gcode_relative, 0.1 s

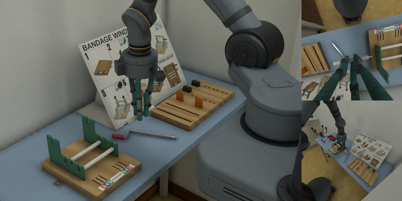R 506 -92 117, 0 0 -100, -50 86 0, 19. Base. Camera -183 723 766, 54 -68 -49, -78 -62 0

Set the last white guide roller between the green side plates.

G91 G1 X3.7 Y23.0 Z0.6 A0.0 B0.0 C0.0 S0.0
